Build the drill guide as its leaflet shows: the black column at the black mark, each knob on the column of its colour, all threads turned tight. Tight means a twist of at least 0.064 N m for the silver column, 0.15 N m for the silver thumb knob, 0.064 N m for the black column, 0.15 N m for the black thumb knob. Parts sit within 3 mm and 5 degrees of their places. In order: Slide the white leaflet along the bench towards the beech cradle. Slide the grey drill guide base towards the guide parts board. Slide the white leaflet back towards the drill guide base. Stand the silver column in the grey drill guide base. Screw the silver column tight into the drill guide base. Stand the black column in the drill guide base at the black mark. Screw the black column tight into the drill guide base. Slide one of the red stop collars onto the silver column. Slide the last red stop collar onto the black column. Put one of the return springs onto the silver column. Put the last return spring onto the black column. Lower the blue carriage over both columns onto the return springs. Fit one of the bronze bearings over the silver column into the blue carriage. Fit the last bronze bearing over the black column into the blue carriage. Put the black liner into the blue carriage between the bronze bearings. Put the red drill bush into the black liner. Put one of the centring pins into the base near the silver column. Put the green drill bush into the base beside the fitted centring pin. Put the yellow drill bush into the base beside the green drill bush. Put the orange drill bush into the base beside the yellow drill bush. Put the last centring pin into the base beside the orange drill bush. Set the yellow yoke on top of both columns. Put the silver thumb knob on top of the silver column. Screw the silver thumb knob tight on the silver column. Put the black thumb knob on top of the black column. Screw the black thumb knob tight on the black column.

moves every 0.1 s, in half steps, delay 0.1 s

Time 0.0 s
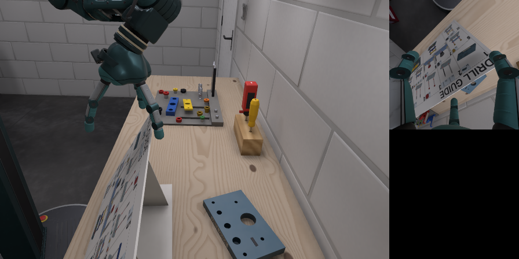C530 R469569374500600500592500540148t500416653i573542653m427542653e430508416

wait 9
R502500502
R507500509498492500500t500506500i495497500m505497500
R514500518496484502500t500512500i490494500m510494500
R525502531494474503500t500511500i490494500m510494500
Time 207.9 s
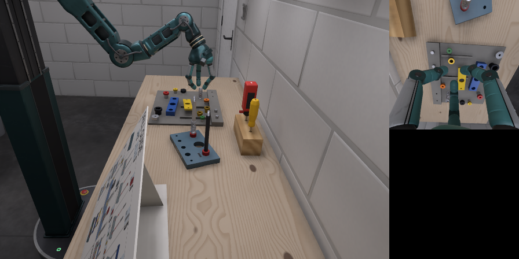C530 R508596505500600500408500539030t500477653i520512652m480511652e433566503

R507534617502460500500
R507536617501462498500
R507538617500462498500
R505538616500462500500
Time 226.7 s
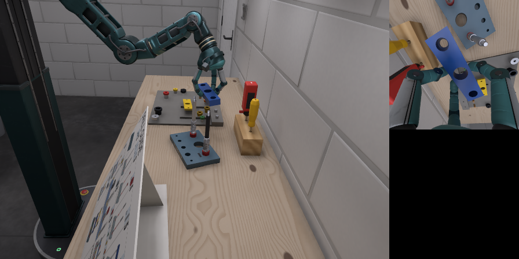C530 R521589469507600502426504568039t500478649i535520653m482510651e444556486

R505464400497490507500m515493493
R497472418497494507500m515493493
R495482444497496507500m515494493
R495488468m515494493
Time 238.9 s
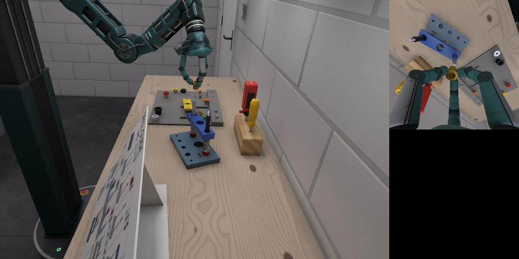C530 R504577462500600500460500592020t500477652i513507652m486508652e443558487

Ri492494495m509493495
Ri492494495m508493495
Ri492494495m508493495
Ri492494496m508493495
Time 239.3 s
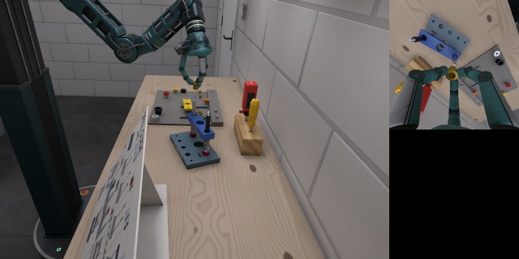C530 R504577462500600500460500592020t500477652i513507652m485508652e443558487

Ri493494496m508493495
Ri493494496m508493495
R498502500i492494496m508493496
R497510503i492494496m508493496
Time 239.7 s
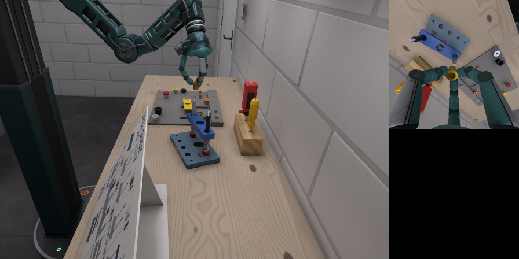C530 R504577462500600500460500592020t500477652i513508652m485508652e443558487

R495520505i492494496m508493496
R495528505i492494495m508492495
R497530503i492494495m508492495
R499532502i493494495m508492495
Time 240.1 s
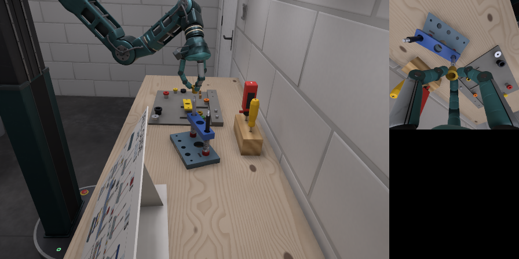C530 R503582463500600500460500592020t500477652i513507652m485508652e441560487

R500534500i493494496m508492495
R500534500i493494496m508492495
R500538500i493494496m508492495
R500546500t500509496i493494496m508492495
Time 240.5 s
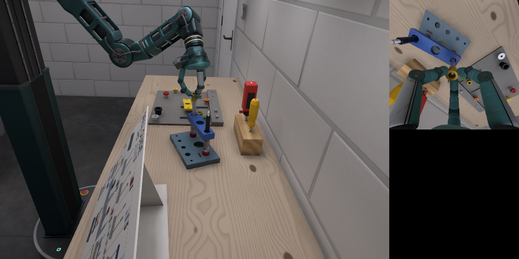C530 R503591463500600500460500592020t500477652i513508652m485508652e438563488

R500550500i493494496m508492495
R498546500i493494496m508492495
R500536500i493494496m508492495
R500520500i493494496m508492495
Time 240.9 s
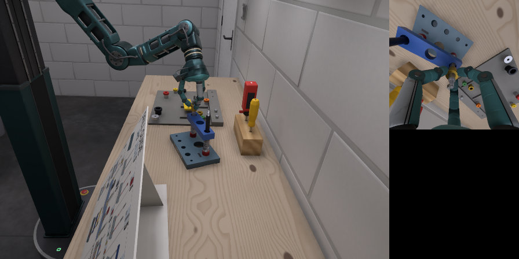C530 R503600463500600500460500592020t500477652i513508652m485508652e435565488

Ri493494496m508492495
Ri493494496m508492495
Ri493494496m508492495
Ri493494496m508492495
R500504500i493494496m508492495
R500508500i493494496m508492495
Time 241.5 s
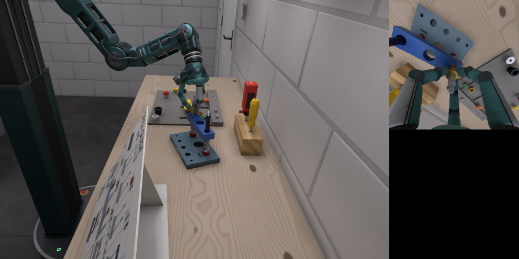C530 R503601463500600500460500592020t500477652i513508652m485508652e434566488

R500510500i493494496m508492495
R500510500i493494496m508492495
R500510500i493494496m508492495
R500510500i493494496m508492495
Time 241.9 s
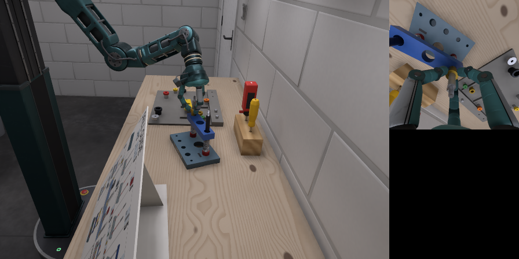C530 R503603463500600500460500592020t500477652i513508652m485508652e434566489

R500510500i494494496m508492495
R500510500i494494496m507492495
Ri494494497m507492496
Rt500510496i494494497m507492496
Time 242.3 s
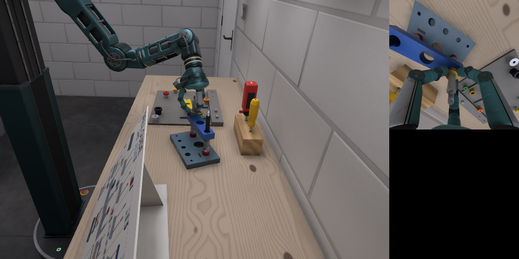C530 R503606463500600500460500592020t500477652i513508652m485508652e433566489

Ri494494497m507492496
Ri493494496m508492495
R500500500t500507497i495495497m506494497
Rt500502499i498498499m502498499
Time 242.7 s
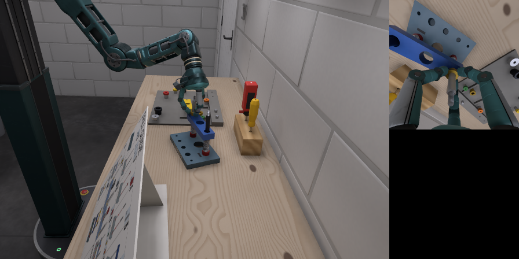C530 R503606463500600500460500592020t500478652i513508652m485509652e433566489

Rt500499500i501500500m499500500
Rt500499500i501501500m499501500
Rt500498500i502501500m498501500
Rt500498500i502501500m498501500
Rt500496500i503502500m497502500
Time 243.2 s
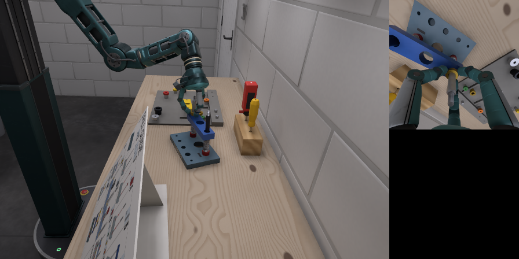C530 R503606463500600500460500592024t500475652i515509652m483510652e433566489

Rt500498500i506503500m495503500
Ri507504500m495503500
Rt500501500
R500496500
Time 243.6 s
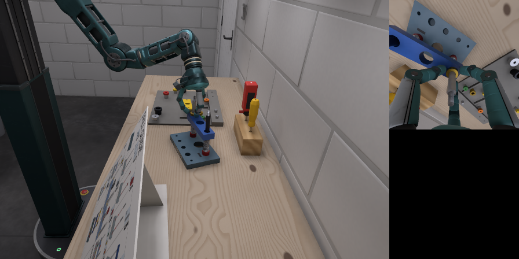C530 R503606463500600500460500592034t500472652i521512652m478512652e433566489

R500482500
R500462500
R500434500
R500414500
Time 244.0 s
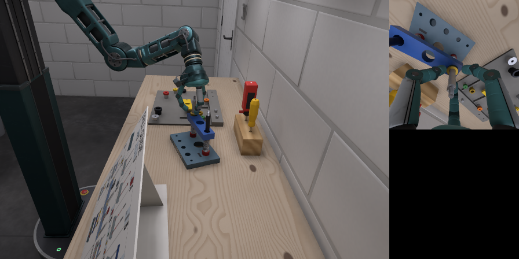C530 R503602463500600500460500592036t500473652i523513652m477513652e434566488

R500418500
R503438503
R512474516500496502500
R524508531500492502500
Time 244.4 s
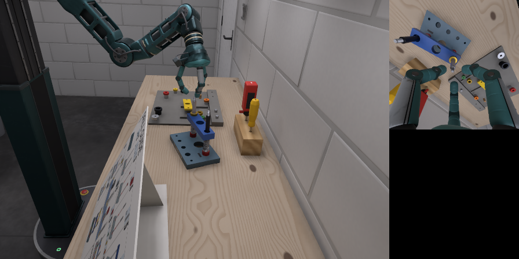C530 R504584464501600500460501592036t500473652i523513652m477513652e440561488

R541534552498486500500
R552550570496480499500
R547566587498474499500
R534574599500472498500
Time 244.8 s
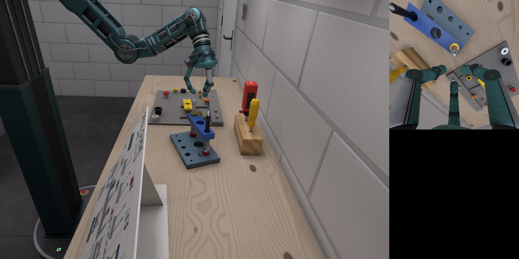C530 R512593476500600498449502586036t500473652i523513652m477513652e442560495

R510580602502472500500
R489582599502472500500
R477578592504474499500
R476568582504478499500
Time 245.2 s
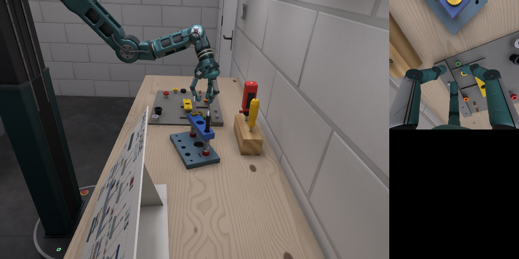C530 R513610498500600498432501573036t500473652i523513652m477513652e436564503

R484556555502484500500
R494544526502492500500
R497526507
hold
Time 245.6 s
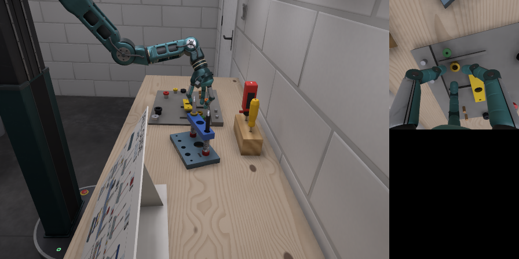C530 R511620508500600500425500567036t500473652i523513652m477513652e433566506

hold
R500498500
hold
hold
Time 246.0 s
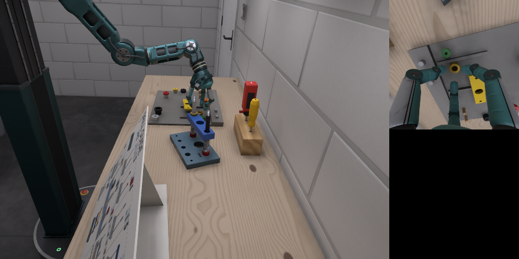C530 R510621508500600500425500567036t500473652i523513652m477513652e433566506

hold
R500516500
R498532499
R496536499
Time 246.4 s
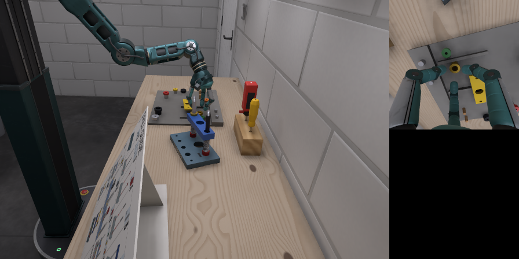C530 R511622508500600500425500567036t500473652i523513652m477513652e433566506

R498530500
R500516500
R500504500
hold
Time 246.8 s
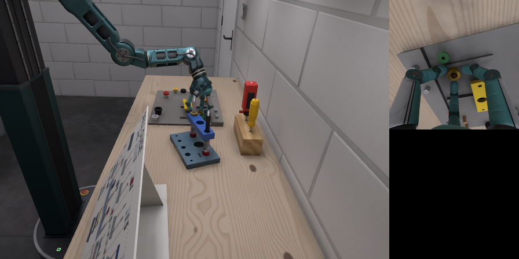C530 R510629508500600500425500567036t500473652i523513652m477513652e433566506

hold
Rt500504500i496498500m504498500
hold
Ri496498500m504498500
Rt500504500i496498500m504497500
Ri496498500m504498500
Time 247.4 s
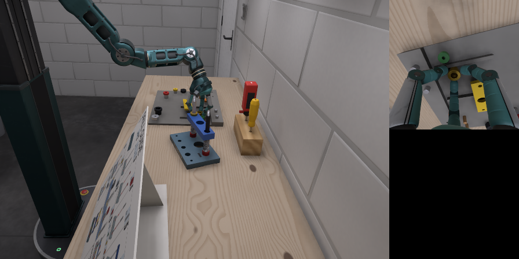C530 R510629508500600500425500567028t500477652i519511652m481511652e433566506

Rt500504500i496498500m504498500
Rt500501501i496498500m501500500
Rt500502499i496498498m504498498
Rt500505498i493496496m508495496
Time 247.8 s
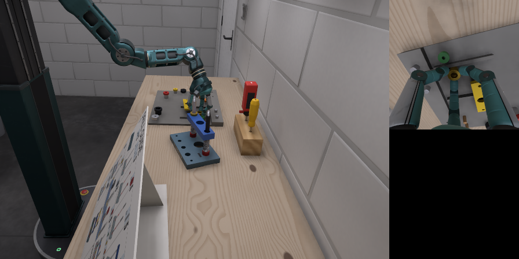C530 R510628508500600500425500567023t500480653i517510653m483510653e433566506

Rt500505497i493496496
R500492500
R501476498
R504454489500502500500
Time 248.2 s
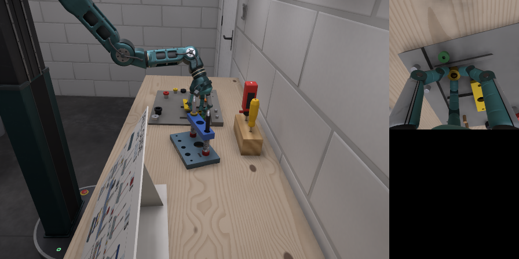C530 R510627508500600500425500567022t500480652i516509652m484509652e433566506

R507430476500508500500
R511420452500516500500
R517424424498524500500
R521430407498528500500t500506498i492495496m508495496
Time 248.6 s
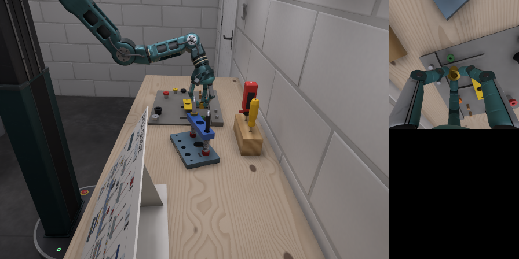C530 R512613500501600500431500573022t500480652i516509652m484509652e434565504

R524434400500532500500m508495496
R523436398500532500500m508495496
R521436398498532500500m508495496
R517436397498532500500
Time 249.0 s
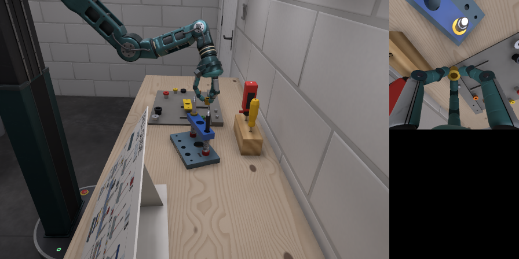C530 R517598478501600500450500587021t500480652i516509652m484509652e443559496

R512438394498532500500
R505444392500532500500
R496448390500532500500
R489452394500532500500
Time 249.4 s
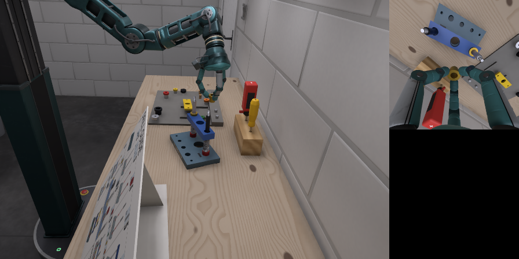C530 R519584452500600500476500597021t500480652i516509652m484509652e452546482

R484460405500528500500
R484470424500522500500
R487480446500516500500
R491490471500508500500
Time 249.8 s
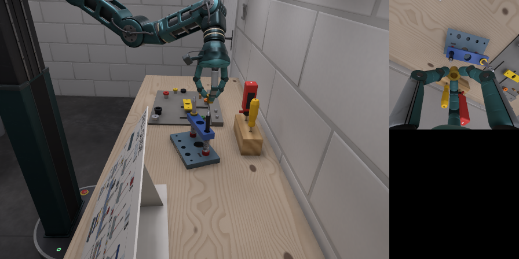C530 R516578435500600500493500600021t500480652i516509652m484509652e454540472

R495496489
hold
hold
hold
hold
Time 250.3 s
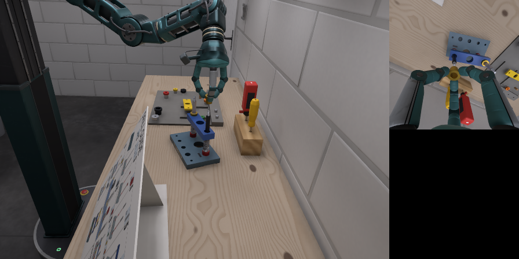C530 R515577434500600500494500600021t500480652i516509652m484509652e454539471

hold
hold
R500510502
R500522502500502500500
R502530501
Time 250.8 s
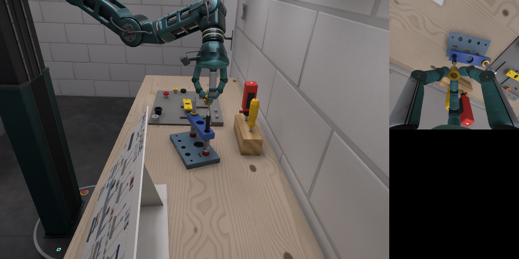C530 R515580434500600500494500600021t500480652i516509652m484509652e454540472

R502530501
R500532502
R500532500
R500534500
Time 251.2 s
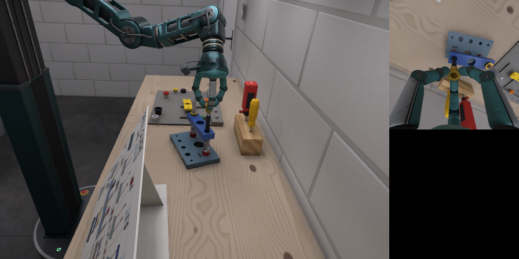C530 R515587434500600500494500600021t500480652i516509652m484509652e453542472

R498538500
R500546500
R500550500
R500544500
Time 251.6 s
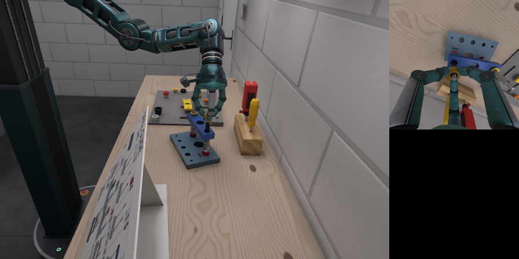C530 R515595434500600500495500600021t500480652i516509652m484509652e452543472

R500534500t500506497i492494496m508494496
R500520500i492494496m508494496
Ri492494496m508494496
Ri492494496m508494496
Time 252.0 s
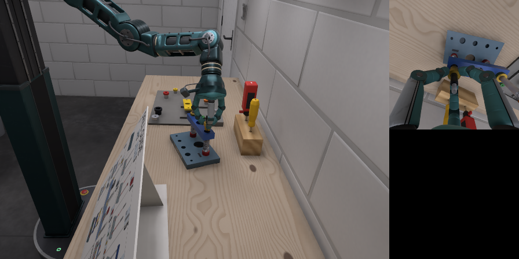C530 R515601434500600500494500600021t500481651i516509652m484509652e452544473

Ri492494496m508494496
Ri492494496m508494496
R500504500i492494496m508494496
R500508500i492494496m508494496
R500510500i492494496m508494496
R500510500i492494496m508494496
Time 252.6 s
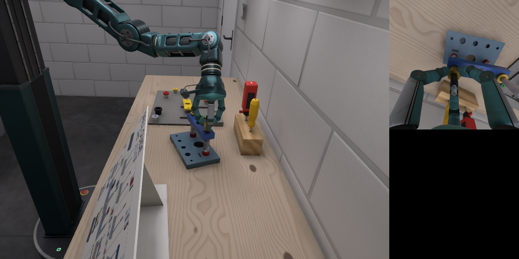C530 R515602434500600500495500600021t500481651i516509652m484509652e452544473

R500510500i492494496m508494496
R500512500i492494496m507494496
R500500500t500507497i490493494m509493495
R500498500i490493495m509493496
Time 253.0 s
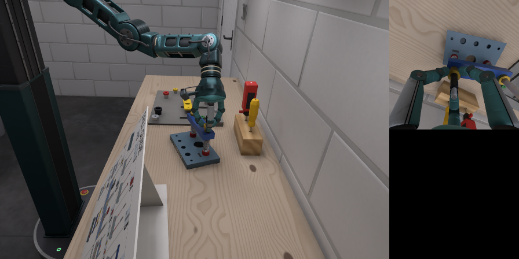C530 R515603434500600500494500600021t500481651i516509652m484509652e452544473

Ri491493495m509493495
Ri491493495m509493495
Ri491493495m509493495
Ri491493495m509493495
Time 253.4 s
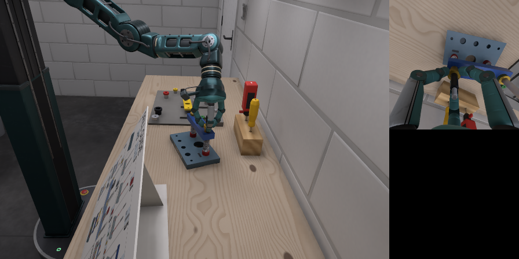C530 R515603434500600500495500600021t500481651i516509652m484509652e452544473

R500498500500500498500i491493495m509493495
R500500500502500491500i491493495m509493495
R500502500506498490500i491493495m509493495
R500500500510498500500i491493495m509493495
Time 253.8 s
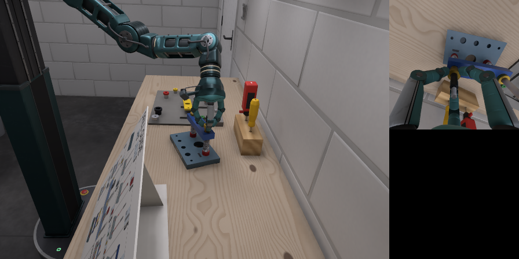C530 R515603434504600501494499600021t500481651i516509652m484509652e449547472

R500502500509500510500t500506498i492494496m507494497
R500502502502500516500i492494496m508494496
R500502502494500516500t500507497i491493495m508493495
R498500500486500510500i491493495m509493495
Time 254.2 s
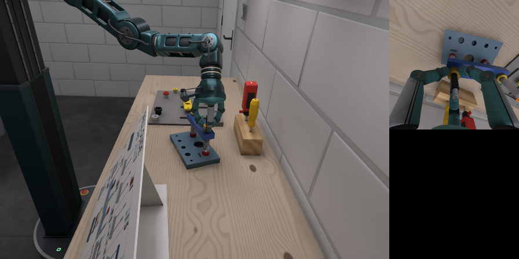C530 R515604434496600505494495600021t500480652i516509652m484509652e455538471

R498498500484500502500i491493495m509493495
R498498499486500493500i491493495m509493495
R497500497490500486500i491493495m509493496
R500500498498500484500i491493495m509493496
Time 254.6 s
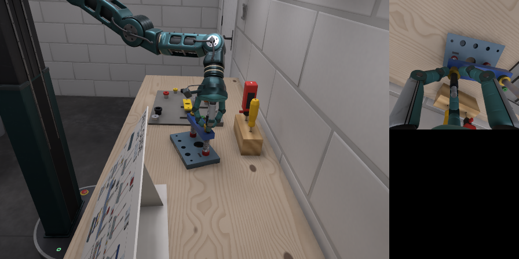C530 R515604434497600494494505600021t500481651i516509652m484509652e452545474

R500500498507500486500i491493495m509493496
R501500498512500491500i491493495m509493495
R502502500512498497500i491493495m509493495
R502504500504498507500i491493495m509493495
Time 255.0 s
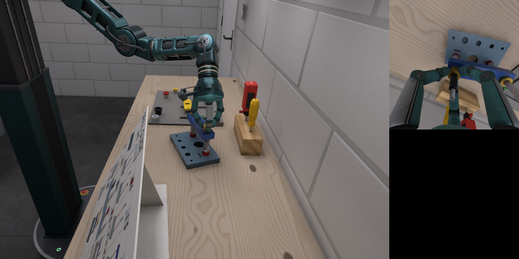C530 R515604434506600500494501600021t500481651i516509652m484509652e449548473

R500508500499500513500t500505498i494495497m505495497
R500508500i494495497m505495497
R500508500499500502500i494495497m505495497
Ri494495497m506494497
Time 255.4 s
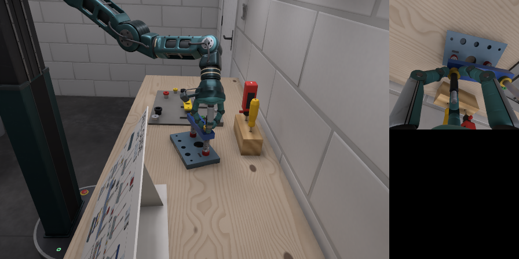C530 R515605434500600500494500600022t500481651i516509652m484509652e452544473

Ri494495497m506494497
Ri494495497m506494497
Ri494495497m506494497
Rt500503499i496497498m504497498
Rt500501500i499499500m501499500
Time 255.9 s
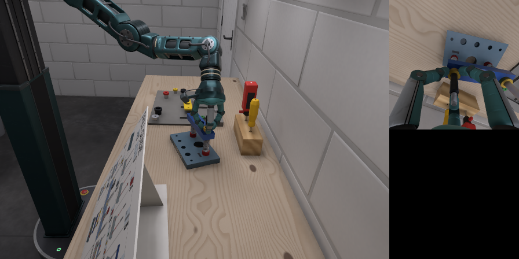C530 R515606434500600500494500600022t500481651i516509652m484509652e452544473

Rt500499500i501500500m499500500
Rt500498500i501501500m499501500
Rt500498500i502501500m498501500
Rt500497500i502501500m498501500
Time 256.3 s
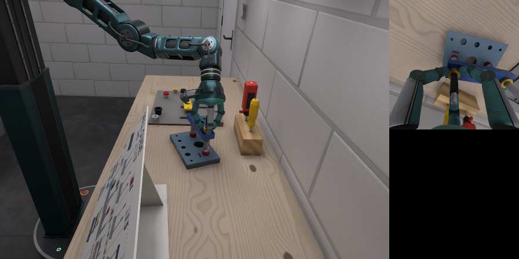C530 R515606434500600500494500600026t500478652i518510652m482510653e452544473

Rt500493500i507504500m492504500
Rt500492500i508505500m492505500
hold
hold
